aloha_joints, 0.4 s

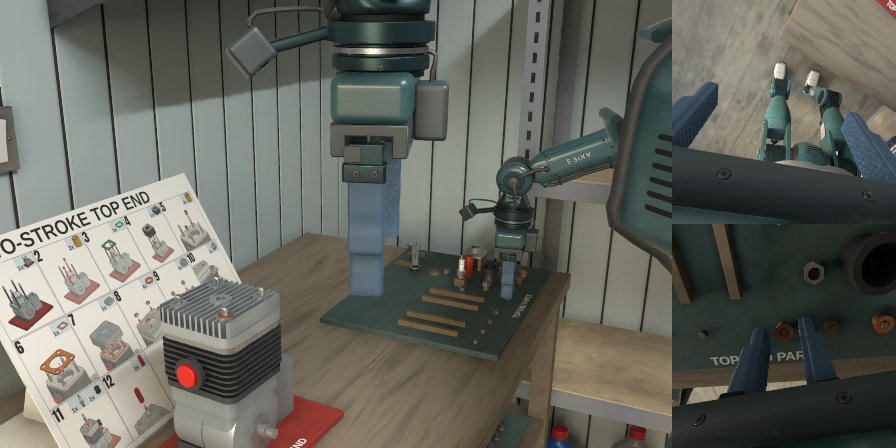R joints 109 117 -134 100 -104 66 -1, 198 -581 31, 0 0 -100, -17 -99 0, 26. L joints 137 47 -115 119 122 -85 64, 357 179 359, 0 0 -100, 0 -100 0, 110. Torso joints 485. Base. Camera 307 642 516, 16 -94 -29, -99 -17 0
[2.387, 0.812, -2.006, 2.079, 2.132, -1.492, 1.124, 1.00, 1.908, 2.043, -2.332, 1.746, -1.819, 1.155, -0.019, 0.24, 0.485, 0.000, 0.000, 0.000]

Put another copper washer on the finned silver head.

[2.387, 0.812, -2.006, 2.079, 2.132, -1.492, 1.124, 1.00, 1.907, 2.041, -2.339, 1.744, -1.821, 1.146, -0.016, 0.20, 0.485, 0.000, 0.000, 0.000]
